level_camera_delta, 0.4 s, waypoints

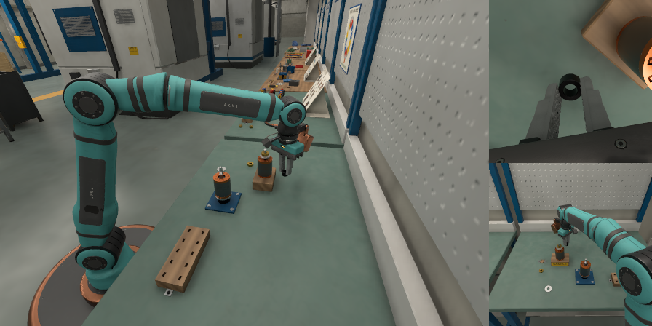R 138 455 684, 0 100 0, -62 0 78, 22. Camera 555, -2 52 85, 100 3 0

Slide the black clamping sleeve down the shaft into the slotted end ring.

R330426459500499500494
